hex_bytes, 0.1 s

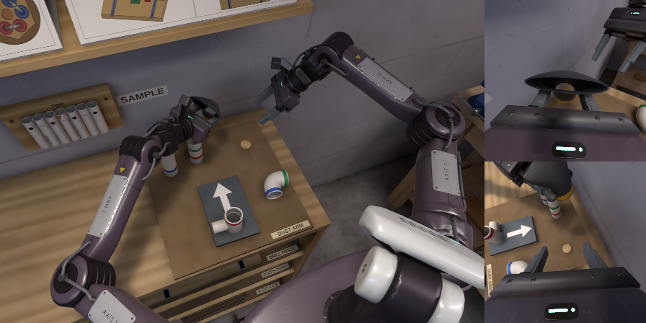R 82 734 684, -63 77 -7, -11 0 99, 70. L -70 725 664, 48 38 80, 81 15 -56, 53. Base. Camera 921, 3 83 56, 100 -3 0

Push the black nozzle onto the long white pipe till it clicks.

8077FD8048008008005D17C87A670C71F7E38579AD800800800
